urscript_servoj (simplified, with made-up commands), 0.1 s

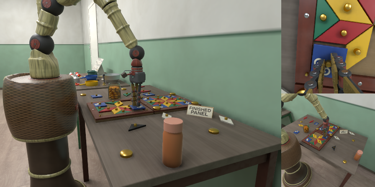R joints 12 23 36 91 0 31 -41, 571 -109 58, 0 0 -100, -48 88 0, 12. Torso joints 312. Base. Camera 524 -1207 371, 6 97 -23, 100 -6 0
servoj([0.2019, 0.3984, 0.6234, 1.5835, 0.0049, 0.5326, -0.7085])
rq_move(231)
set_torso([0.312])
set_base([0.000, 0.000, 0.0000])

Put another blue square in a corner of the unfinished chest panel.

servoj([0.2029, 0.3988, 0.6234, 1.5832, 0.0047, 0.5330, -0.7136])
rq_move(255)
set_base([0.000, 0.000, 0.0001])
